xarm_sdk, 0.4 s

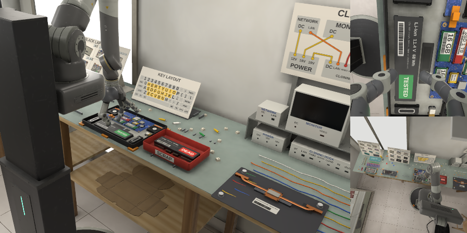R 370 108 71, 2 0 -100, 100 -4 2, 39, tips 0 -33 176, 30 124 157, 0 30 178, -30 124 157. Base. Camera -566 -876 768, 74 50 -45, 59 -81 6
arm.set_servo_cartesian([369.6, 107.8, 70.5, 179.0, 0.1, 87.9])
arm.set_gripper_position(219)
arm.move_thumb(0.0, -32.8, 175.7)
arm.move_index(30.3, 124.3, 157.0)
arm.move_middle(0.0, 29.6, 177.7)
arm.move_ring(-30.3, 124.4, 156.9)
base.move(0.0, 0.0, 0.0)

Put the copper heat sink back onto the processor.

arm.set_servo_cartesian([369.8, 107.0, 76.5, 179.2, 0.1, 87.9])
arm.set_gripper_position(215)
arm.move_thumb(0.0, -32.8, 175.8)
arm.move_index(30.3, 124.6, 156.7)
arm.move_middle(0.0, 29.4, 177.7)
arm.move_ring(-30.3, 124.6, 157.4)
